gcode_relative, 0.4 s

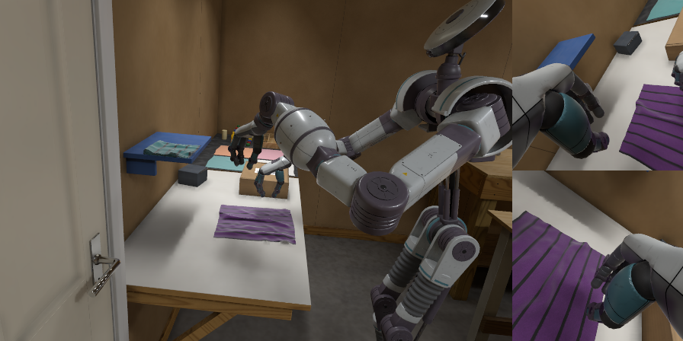R 609 -136 937, 3 1 -100, 100 0 3, 26, tips 21 35 153, 30 81 155, 6 82 155. L 700 88 1135, 8 0 -100, -78 62 -6, 26, tips 22 -35 153, 30 -82 154, 6 -81 155. Base. Camera 599 1290 1509, 5 -95 -32, -99 -7 7

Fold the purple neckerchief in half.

T1 G91 G1 X-3.6 Y-7.0 Z-12.2 A0.0 B0.0 C0.0 S25.9
T2 G91 G1 X-31.2 Y-4.6 Z-57.2 A-0.5 B1.4 C12.1 S24.9
T2 M100 (thumb) 0.0 5.0 1.7
T2 M100 (index) 0.5 -0.8 0.2
T2 M100 (middle) 0.0 -2.5 0.2
